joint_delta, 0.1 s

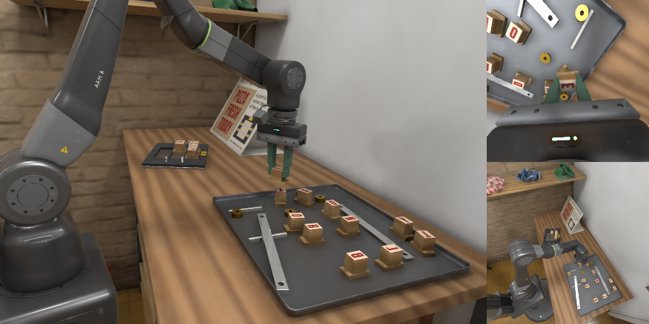R joints -1 34 80 -1 65 -23, 575 -62 94, 1 -1 -100, -40 92 -2, 29. Torso joints 444. Base. Camera 78 -677 365, 51 80 -31, 85 -52 5

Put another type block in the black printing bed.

R436486523495489521471
